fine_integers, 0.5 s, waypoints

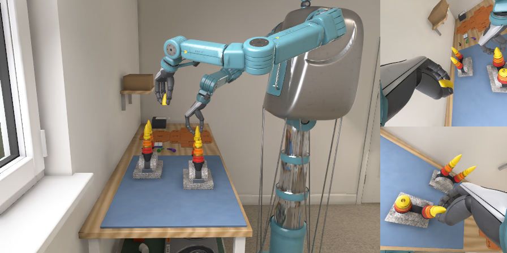R 445 -45 238, -25 10 -96, 90 -33 -27, 17, tips 14 30 124, 24 62 125, 6 63 125. L 581 144 404, -1 1 -100, -58 81 1, 17, tips 15 -27 125, 24 -59 125, 6 -59 126. Base. Camera 514 1286 573, -3 -97 -23, -100 2 1
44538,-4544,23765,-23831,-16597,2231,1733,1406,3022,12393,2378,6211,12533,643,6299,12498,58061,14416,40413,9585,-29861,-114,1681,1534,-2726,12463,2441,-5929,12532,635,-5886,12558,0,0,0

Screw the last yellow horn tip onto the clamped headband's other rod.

44380,-4692,23776,-28583,-817,68,250,1650,4562,11913,2276,5571,12324,625,5562,12207,58105,14419,40445,9588,-29861,-112,190,1677,-3807,12232,2264,-5274,12310,600,-5548,12449,-1,-5,0
